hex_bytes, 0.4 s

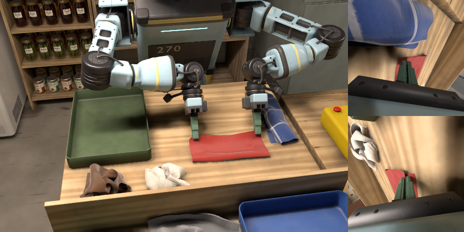R 60 809 917, 6 76 -65, -6 65 76, 2. L 270 809 938, 3 77 -64, 6 -64 -77, 2. Base. Camera 832, -1 62 78, 100 1 0

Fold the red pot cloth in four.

7FE7F97F58028157EED7B8018077F5800800800D8A800800800
